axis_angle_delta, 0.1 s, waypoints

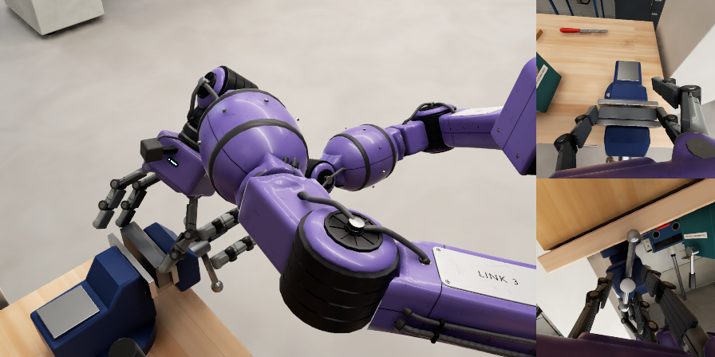R 650 -89 976, 70 71 0, -58 58 57, 43. L 730 3 1078, 50 49 -72, 81 -55 19, 99. Camera 505 522 1700, 5 -73 -68, -100 -7 0

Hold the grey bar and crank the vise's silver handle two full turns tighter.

right position: 0.8 0.8 -0.1; rotation: -0.70 -0.72 0.00 4.4; gripper: 1.2
left position: 0.0 0.0 -0.1; rotation: -0.07 0.39 -0.92 0.2; gripper: 8.7
